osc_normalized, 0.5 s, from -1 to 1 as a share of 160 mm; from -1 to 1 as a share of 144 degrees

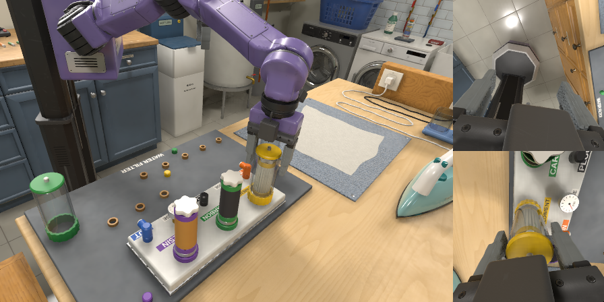R 469 -655 148, 0 0 -100, -75 66 0, 66. L 417 -75 247, 0 0 -100, 0 -100 0, 94. Base. Camera 244 -1114 509, 23 79 -56, 97 -22 8

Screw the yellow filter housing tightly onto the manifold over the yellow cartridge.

[-0.002, 0.000, -0.002, 0.000, 0.000, 0.420, -0.40, 0.000, 0.000, 0.000, 0.000, 0.000, 0.000, -1.00, 0.000, 0.000, 0.000]
